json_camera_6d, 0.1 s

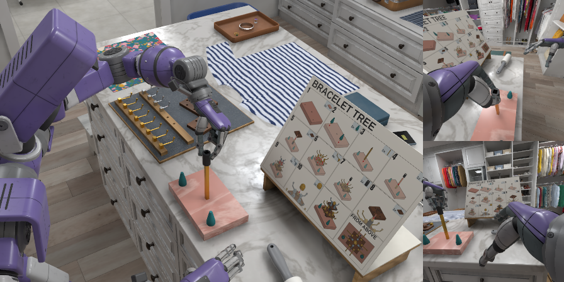R -3 267 1024, 8 0 100, 88 -47 -8, 96, tips 15 -12 123, 21 106 124, 4 106 125, -13 107 122. L -11 33 1215, -22 94 27, -89 -30 34, 8, tips 15 -31 124, 15 -61 125, 7 -45 63, -10 -42 56. Base. Camera 1904, 0 -77 -64
{"right": {"position": [-0.003, 0.267, 1.024], "rotation": [-0.471, -0.881, 0.036, 0.878, -0.472, -0.076], "gripper": 0.096, "thumb": [0.015, -0.012, 0.123], "index": [0.021, 0.106, 0.124], "middle": [0.004, 0.106, 0.125], "ring": [-0.013, 0.107, 0.122]}, "left": {"position": [-0.011, 0.033, 1.215], "rotation": [-0.397, 0.165, -0.903, -0.892, -0.301, 0.337], "gripper": 0.008, "thumb": [0.015, -0.031, 0.124], "index": [0.015, -0.061, 0.125], "middle": [0.007, -0.045, 0.063], "ring": [-0.010, -0.042, 0.056]}, "base": [0.000, 0.000, 0.000]}

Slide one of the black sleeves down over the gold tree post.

{"right": {"position": [-0.003, 0.267, 1.024], "rotation": [-0.471, -0.881, 0.036, 0.878, -0.472, -0.076], "gripper": 0.096, "thumb": [0.015, -0.012, 0.123], "index": [0.021, 0.106, 0.124], "middle": [0.004, 0.106, 0.125], "ring": [-0.013, 0.107, 0.122]}, "left": {"position": [-0.011, 0.038, 1.220], "rotation": [-0.396, 0.165, -0.903, -0.892, -0.301, 0.337], "gripper": 0.000, "thumb": [0.018, -0.051, 0.117], "index": [0.018, -0.042, 0.118], "middle": [0.007, -0.045, 0.063], "ring": [-0.010, -0.042, 0.056]}, "base": [0.000, 0.000, 0.000]}
